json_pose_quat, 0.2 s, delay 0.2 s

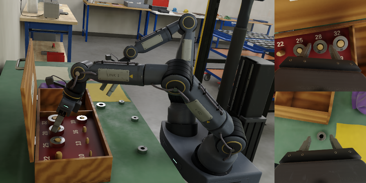R 422 -308 91, 50 14 -85, 25 -97 -1, 65. L 667 27 102, 36 -9 -93, -24 -97 0, 62. Base. Camera 715 956 616, -32 -88 -37, -95 29 12
{"right": {"position": [0.422, -0.308, 0.091], "rotation": [0.037, -0.955, -0.121, -0.269], "gripper": 0.065}, "left": {"position": [0.667, 0.027, 0.102], "rotation": [0.022, 0.974, -0.120, 0.188], "gripper": 0.062}, "base": [0.000, 0.000, 0.000]}

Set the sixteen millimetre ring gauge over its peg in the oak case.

{"left": {"position": [0.651, 0.030, 0.138], "rotation": [0.023, 0.975, -0.120, 0.186]}}
